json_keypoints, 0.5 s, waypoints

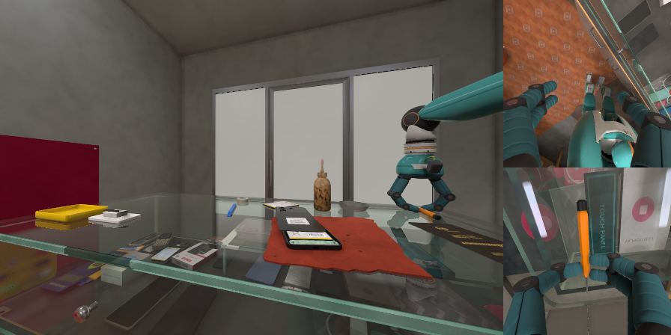R 426 -593 -1, 1 0 -100, 70 71 1, 8, tips 0 -15 130, 12 10 131, -12 10 131. L 385 192 183, -1 1 -100, 17 -99 -1, 88, tips 0 53 145, 12 -52 146, -12 -52 146. Base. Head -22 0. Camera 191 -34 113, 92 -38 0, -38 -92 0
{"right": {"points": [424.7, -593.8, 119.4, 416.6, -603.1, -0.7, 436.0, -583.4, -0.4], "thumb": [0.0, -14.6, 129.5], "index": [11.5, 10.5, 130.8], "middle": [-11.5, 9.9, 131.1]}, "left": {"points": [385.8, 191.2, 303.2, 394.0, 138.8, 182.7, 376.1, 245.5, 183.7], "thumb": [0.0, 53.0, 145.5], "index": [11.5, -52.0, 146.4], "middle": [-11.5, -52.4, 146.2]}, "base": [0.0, 0.0, 0.000], "head": [-0.391, 0.001]}

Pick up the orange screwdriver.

{"right": {"points": [424.6, -594.3, 116.4, 418.8, -600.8, -3.7, 432.8, -586.6, -3.5], "thumb": [0.0, -8.8, 126.2], "index": [11.5, 4.8, 127.7], "middle": [-11.5, 5.6, 127.7]}, "left": {"points": [386.6, 190.6, 302.9, 394.7, 138.2, 182.3, 376.7, 245.1, 183.4], "thumb": [0.0, 52.9, 145.5], "index": [11.5, -51.7, 146.4], "middle": [-11.5, -52.9, 146.2]}, "base": [0.1, 0.0, 0.000]}
